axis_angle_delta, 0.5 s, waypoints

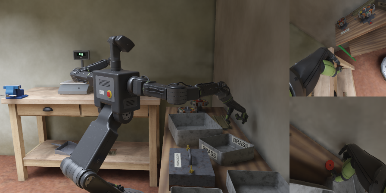R 353 -641 116, -2 1 -100, 68 -73 -2, 39, tips 15 9 115, 15 84 116, 6 44 74, -10 40 66, -21 39 60. L 334 309 222, 1 0 -100, -87 50 -1, 0, tips 15 -36 124, 16 -58 125, 6 -43 75, -10 -40 66, -21 -39 59. Base. Camera -909 -1302 562, 65 73 -21, 74 -67 -2

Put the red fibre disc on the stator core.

right position: -0.8 -2.2 -8.3; rotation: -0.09 -0.10 -0.99 3.3; gripper: 3.9; thumb: 0.0 0.0 0.0; middle: -0.1 0.0 0.0; ring: -0.1 0.0 0.0; little: 0.0 0.0 0.0
left position: 0.0 0.0 0.0; rotation: -0.31 0.95 0.05 0.1; thumb: 0.0 0.0 0.0; index: 0.0 -0.1 0.1; middle: -0.1 0.0 0.0; ring: 0.0 0.0 0.1; little: 0.0 0.0 0.0
base: 0.0 0.0 0.0
